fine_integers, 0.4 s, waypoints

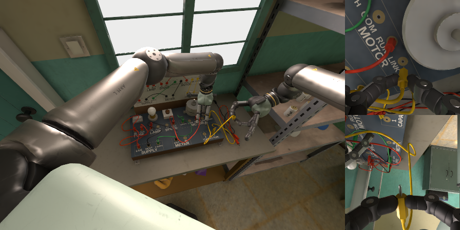R 569 -79 214, -49 69 -53, -73 -66 -18, 8, tips 0 -15 129, 23 96 134, 0 11 130, -23 96 134. L 670 54 98, -2 -11 -99, 100 9 -3, 5, tips 0 13 144, 23 -87 141, 0 -10 146, -23 -79 145. Base. Head 22 50. Camera 129 28 684, 59 24 -77, 38 -93 0
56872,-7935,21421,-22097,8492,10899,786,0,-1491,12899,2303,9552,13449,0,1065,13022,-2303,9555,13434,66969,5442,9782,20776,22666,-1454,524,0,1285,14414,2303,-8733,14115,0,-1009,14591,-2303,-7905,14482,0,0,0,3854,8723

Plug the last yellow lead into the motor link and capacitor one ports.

56859,-7920,21420,-22098,8495,10903,0,0,-1138,12692,2303,9560,13441,0,506,12742,-2303,9563,13425,66922,5364,8793,21037,22974,-1335,0,0,-1428,12883,2303,-8887,14044,0,2880,11924,-2303,-7868,14499,-8,-4,-2,3789,8723
